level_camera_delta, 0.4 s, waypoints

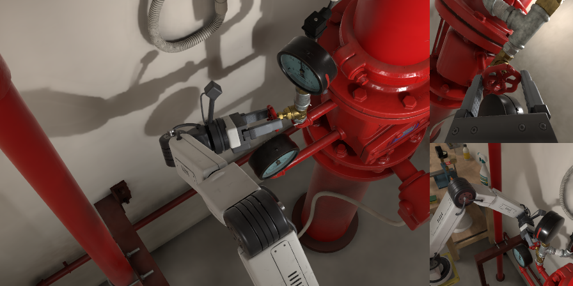R 64 1247 565, 95 0 31, 22 -68 -70, 52. Camera 2429, -3 92 38, 100 3 0

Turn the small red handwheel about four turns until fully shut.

R500500500585500528492
